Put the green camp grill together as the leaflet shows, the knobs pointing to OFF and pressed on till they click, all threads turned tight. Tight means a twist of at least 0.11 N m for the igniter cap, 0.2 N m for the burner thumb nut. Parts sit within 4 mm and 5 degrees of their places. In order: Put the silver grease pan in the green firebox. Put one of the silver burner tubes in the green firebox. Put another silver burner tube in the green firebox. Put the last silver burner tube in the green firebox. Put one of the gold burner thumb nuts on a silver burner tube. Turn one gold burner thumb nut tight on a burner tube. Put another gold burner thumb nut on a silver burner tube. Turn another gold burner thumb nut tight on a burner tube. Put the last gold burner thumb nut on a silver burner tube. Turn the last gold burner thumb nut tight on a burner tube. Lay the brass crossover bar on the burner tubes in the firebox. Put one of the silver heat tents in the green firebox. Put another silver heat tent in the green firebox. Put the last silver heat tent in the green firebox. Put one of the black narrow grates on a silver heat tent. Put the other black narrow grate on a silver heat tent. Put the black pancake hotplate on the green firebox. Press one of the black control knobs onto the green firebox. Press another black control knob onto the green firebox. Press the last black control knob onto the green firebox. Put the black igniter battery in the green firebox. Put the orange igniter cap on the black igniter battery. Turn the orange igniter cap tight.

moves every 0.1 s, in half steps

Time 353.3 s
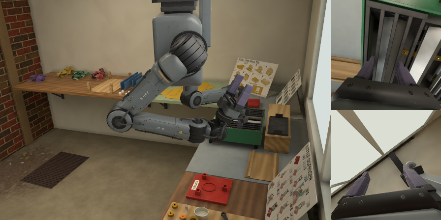C522 R569583508545411498491493599094e456613509 L606707668500600500535500594060e530641626

hold
hold
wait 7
L498500499
hold
hold
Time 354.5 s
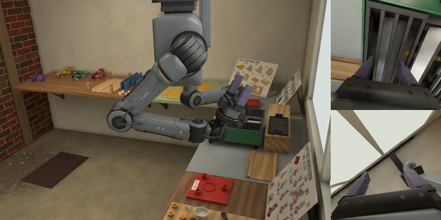C522 R569583508545411498491493599094e456613509 L606707668500600500535500594067e529641626

hold
L502474501
L507450499500496500503
L531446495500476500500
L554456493500452500500
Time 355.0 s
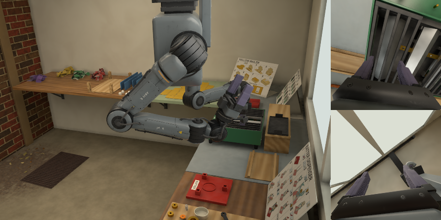C522 R569583508545411498491493599094e456613509 L611698668500600500522500598067e533641623

L580472492500434500500
L592490489500424500500
L598496490500420500500
L599498488500420500500
L597498487500420500500
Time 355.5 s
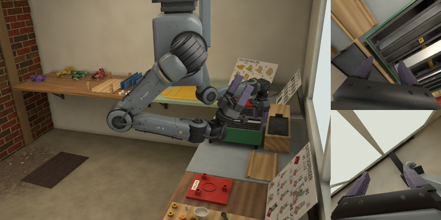C522 R569583508545411498491493599094e456613509 L637695664499600500450500587070e550638632

L597498487500418500500
L596496489501420498500
L592496489501424498500
L567506490501444498500
L540512495501466498500
